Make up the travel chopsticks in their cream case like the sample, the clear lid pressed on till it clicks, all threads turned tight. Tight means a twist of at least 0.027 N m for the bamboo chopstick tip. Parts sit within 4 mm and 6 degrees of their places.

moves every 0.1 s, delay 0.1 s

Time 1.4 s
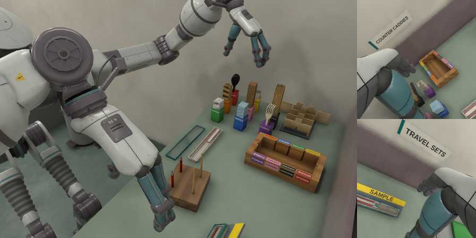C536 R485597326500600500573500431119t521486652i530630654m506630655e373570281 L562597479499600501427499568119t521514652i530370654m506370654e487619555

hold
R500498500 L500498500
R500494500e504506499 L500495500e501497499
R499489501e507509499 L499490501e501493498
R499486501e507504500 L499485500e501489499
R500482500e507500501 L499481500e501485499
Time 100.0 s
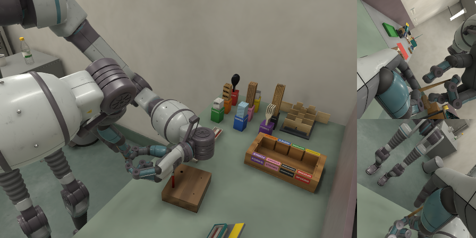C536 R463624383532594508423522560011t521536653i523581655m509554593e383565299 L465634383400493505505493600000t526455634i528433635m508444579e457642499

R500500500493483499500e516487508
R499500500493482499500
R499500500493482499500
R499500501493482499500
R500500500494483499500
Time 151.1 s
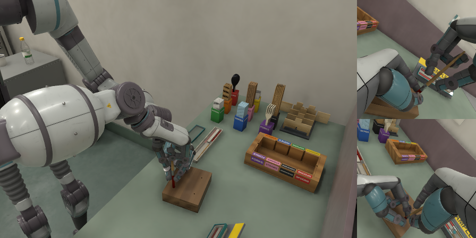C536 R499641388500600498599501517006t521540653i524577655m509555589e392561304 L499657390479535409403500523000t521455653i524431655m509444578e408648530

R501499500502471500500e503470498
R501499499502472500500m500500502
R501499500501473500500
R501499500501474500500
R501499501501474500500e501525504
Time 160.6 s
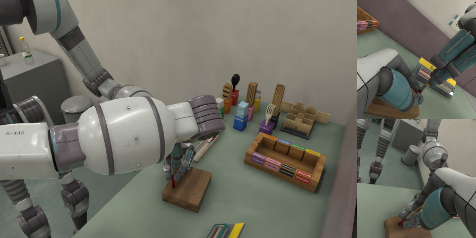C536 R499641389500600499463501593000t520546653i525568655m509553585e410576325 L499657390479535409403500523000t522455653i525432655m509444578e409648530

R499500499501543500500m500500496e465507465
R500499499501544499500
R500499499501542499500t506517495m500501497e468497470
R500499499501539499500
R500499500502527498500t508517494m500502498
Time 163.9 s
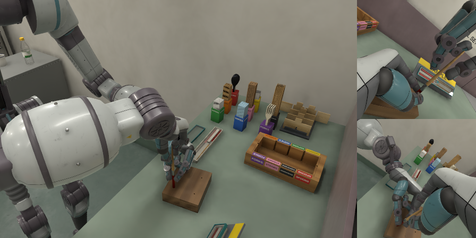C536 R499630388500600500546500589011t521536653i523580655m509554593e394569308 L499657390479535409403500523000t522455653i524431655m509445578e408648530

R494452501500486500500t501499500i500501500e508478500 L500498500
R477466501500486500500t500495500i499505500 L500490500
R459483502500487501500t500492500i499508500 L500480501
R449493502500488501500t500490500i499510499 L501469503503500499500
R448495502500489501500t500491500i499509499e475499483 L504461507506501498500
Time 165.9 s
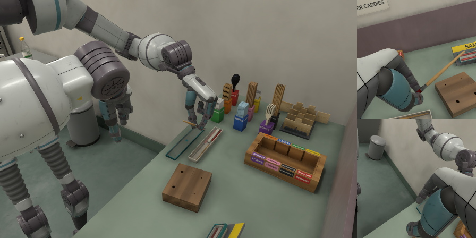C536 R464610391500600500505500600030t521523653i521594655m509554593e379564296 L521639434492596472411506545000t522455653i524431655m509445578e447611560

L515515527517504494500e512478510
L513520526515503494500e508482509
L512522524513503494500e504487507
L510524521512502495500
L509523518510502496500
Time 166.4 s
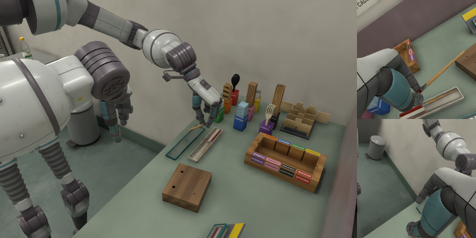C536 R464610391500600500505500600030t521523653i521594655m509554593e379564296 L529649449503600500415502552000t522455653i524431655m509444578e450603564

L508526516508502497500
L507526514507502497500
L505522511505501497500
L504515507503501498500
L502508504502500499500
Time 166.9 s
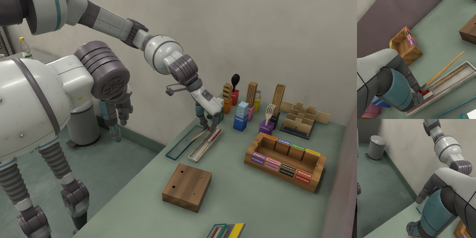C536 R464610391500600499505501600030t521523653i521594655m509554593e379564296 L533662457508599512416500555000t522455653i524431655m509444578e449603565

hold
hold
hold
L499505500
L499510500501499500500
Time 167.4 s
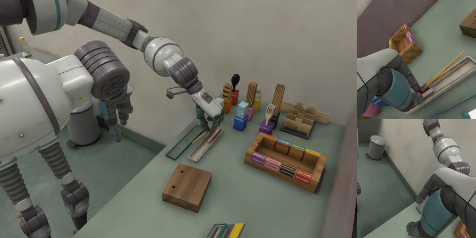C536 R464610391500600499505501600030t521523653i521594655m509554593e379564296 L533664458509599513416500555000t522455653i524431655m509444578e449603565

L499512500
L499510499
L499509500
L500508500t501492498i501509497
L500505500t500497499i500503499
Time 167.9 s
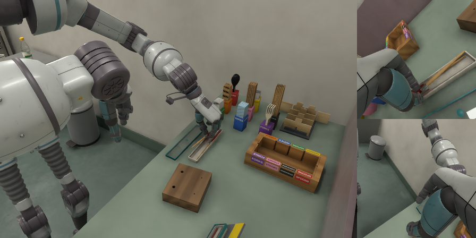C536 R464610391500600499505501600030t521523653i521594655m509554593e379564296 L533670458509599514416500554000t522455653i524431655m509444578e448606563

Lt500501500i500499500
hold
Li500499500
Lt501501500i500499500
Lt501503500i500497500
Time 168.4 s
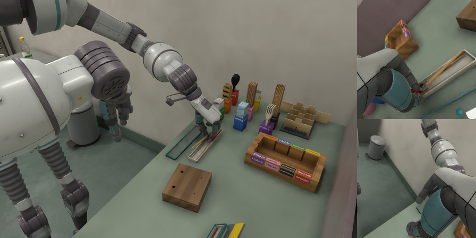C536 R464610391500600499505501600030t521523653i521594655m509554593e379564296 L533670458509599514416500554000t522457653i524429655m509444578e448606563

Lt500506500i499493499m500501503
Lt499504500i499495500m500501505
Lt499501500m500503507
Lt500499500i500499500m500500508
hold
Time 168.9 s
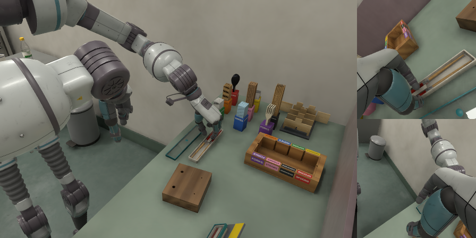C536 R464610391500600499505501600030t521523653i521594655m509554593e379564296 L533670458509599514416500554005t521461653i524424655m509447586e448606563

Lm500500504
Lm500500503
L500498500m500500503
L500490500
L500482500m500499502
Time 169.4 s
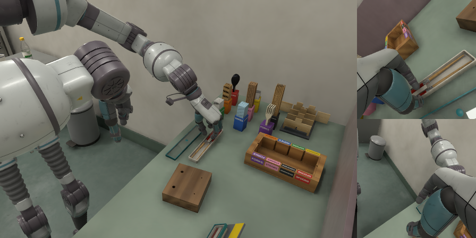C536 R464610391500600499505501600030t521523653i521594655m509554593e379564296 L533668458509599514416500554005t521460653i524423655m509446592e448606564

L500474500
L500471500e509483506
L500475500e508485505
L500482500
L500492500
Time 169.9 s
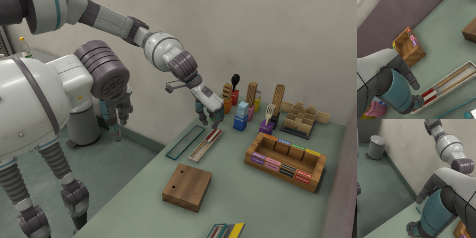C536 R464610391500600500505500600030t521523653i521594655m509554593e379564297 L533655458509599514416500554006t521460653i524423655m509445593e451599566

hold
L500500500
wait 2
Lt500506501i499492502
Lt499521503i498475503
Lt500540501i498459500
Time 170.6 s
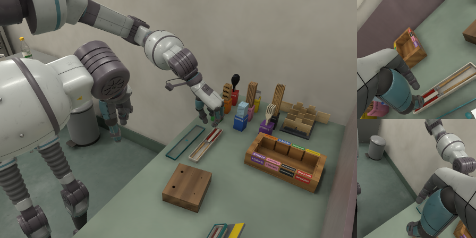C536 R464610391500600499505501600030t521523653i521594655m509554593e379564297 L533655458509599514416500554011t521463654i523418656m509445593e451599566

Lt500544498i499458496
Lt501533496i500472495
hold
hold
hold
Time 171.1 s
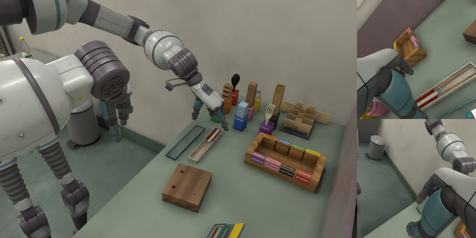C536 R464610391500600499505501600030t521523653i521594655m509554593e379564297 L533655458509599514416500554084t522512652i522371653m509445593e451599566

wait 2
Lt500497501i500510502
Lt500494501i500513502
Lt500491501i500514501
Lt500490500i500511500
Lt499490500i499511500
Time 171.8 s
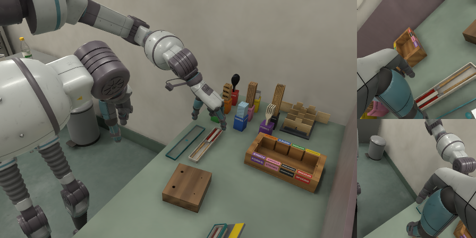C536 R464610391500600499505501600030t521523653i521594655m509554593e379564297 L533655458509599514416500554070t522505653i522386655m509445593e451599566

Lt499490500i499511496
Lt500489500i501511491
Lt500490499i501506492
Lt501490493i502504492
Lt502489486i502503492
